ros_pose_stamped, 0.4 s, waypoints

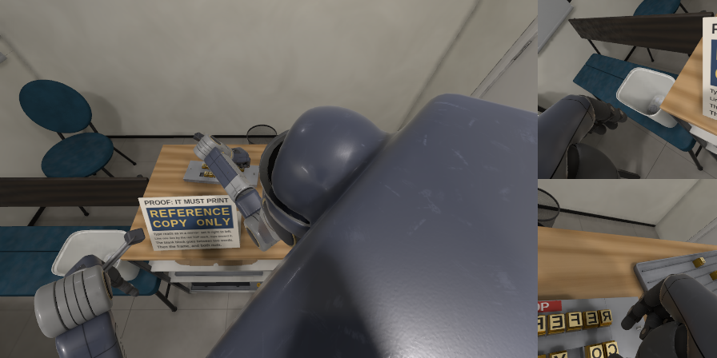R 440 -497 79, 5 3 -100, -26 -97 -4, 16, tips 15 25 125, 15 68 126, 6 43 74, -10 40 66, -21 39 60. L 429 4 230, 0 0 -100, -100 0 0, 96, tips 15 12 123, 21 -106 124, 4 -106 125, -13 -107 122, -28 -104 102. Base. Head -62 54. Camera 67 -66 772, 27 -52 -81, -88 -47 0
right_pose: {position: {x: 0.4403, y: -0.4975, z: 0.0792}, orientation: {x: -0.991, y: 0.131, z: -0.021, w: 0.016}}
right_gripper: {position: 0.0155}
right_thumb: {thumb_x: 0.0151, thumb_y: 0.0251, thumb_z: 0.1247}
right_index: {index_x: 0.0153, index_y: 0.0682, index_z: 0.1257}
right_middle: {middle_x: 0.0064, middle_y: 0.0431, middle_z: 0.0739}
right_ring: {ring_x: -0.0099, ring_y: 0.0402, ring_z: 0.0658}
right_little: {little_x: -0.0212, little_y: 0.0393, little_z: 0.0596}
left_pose: {position: {x: 0.4289, y: 0.0036, z: 0.2297}, orientation: {x: 0.707, y: -0.707, z: -0.001, w: 0.000}}
left_gripper: {position: 0.0960}
left_thumb: {thumb_x: 0.0150, thumb_y: 0.0120, thumb_z: 0.1231}
left_index: {index_x: 0.0211, index_y: -0.1057, index_z: 0.1242}
left_middle: {middle_x: 0.0040, middle_y: -0.1062, middle_z: 0.1253}
left_ring: {ring_x: -0.0126, ring_y: -0.1069, ring_z: 0.1215}
left_little: {little_x: -0.0282, little_y: -0.1044, little_z: 0.1022}
base: {forward: 0.0000, left: 0.0000, turn_left: 0.000}
head: {pan: -1.083, tilt: 0.943}

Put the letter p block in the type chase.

right_pose: {position: {x: 0.3926, y: -0.5094, z: 0.0802}, orientation: {x: -0.933, y: 0.358, z: -0.041, w: -0.004}}
right_thumb: {thumb_x: 0.0150, thumb_y: 0.0252, thumb_z: 0.1247}
right_index: {index_x: 0.0151, index_y: 0.0679, index_z: 0.1257}
right_middle: {middle_x: 0.0064, middle_y: 0.0431, middle_z: 0.0740}
right_ring: {ring_x: -0.0100, ring_y: 0.0402, ring_z: 0.0655}
right_little: {little_x: -0.0205, little_y: 0.0386, little_z: 0.0589}
left_pose: {position: {x: 0.4293, y: 0.0035, z: 0.2296}, orientation: {x: 0.707, y: -0.707, z: -0.002, w: 0.001}}
base: {forward: 0.0002, left: 0.0001, turn_left: 0.000}
head: {pan: -1.081, tilt: 0.942}
